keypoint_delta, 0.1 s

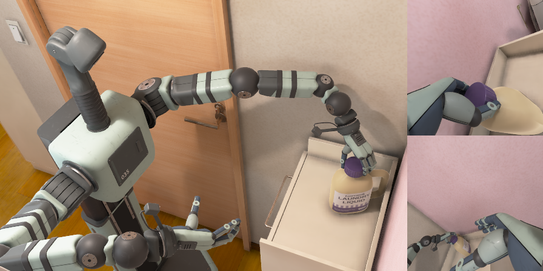R -78 818 533, 47 18 86, 82 27 -50, 81, tips 13 -10 103, 18 89 104, 3 90 105, -11 90 102. L 314 1095 837, 3 100 -5, -54 6 84, 39, tips 40 -18 100, 13 -72 104, 0 -66 103, -10 -64 102. Camera 1284, -9 73 68, 99 13 0

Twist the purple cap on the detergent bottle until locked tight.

R500501501500501499500501499 L500530498496498495486504522t479465489i505529495m504510499r500499500
